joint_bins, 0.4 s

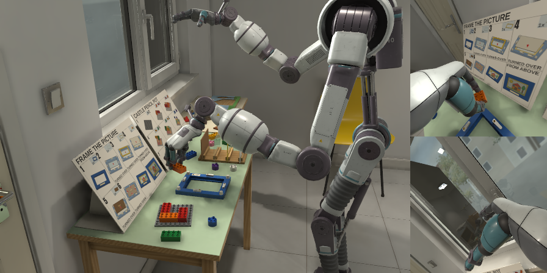R joints 55 20 -11 92 74 -55 43, 822 -79 1348, 7 98 -21, 98 -3 19, 119, tips 21 -14 152, 30 130 154, 6 130 155. L joints 13 19 6 110 -14 -92 70, 583 478 862, 19 -2 -98, -27 -96 -3, 14, tips 22 -33 153, 23 -79 155, 9 -56 78. Torso joints 558. Camera -133 1556 1510, 44 -81 -38, -89 -46 -3

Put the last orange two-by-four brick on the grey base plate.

129 128 128 128 128 128 129 255 128 128 128 128 128 128 128 128 128 131 121 156 113 100 102 169 1 128 129 129 128 128 128 128 128 128 128
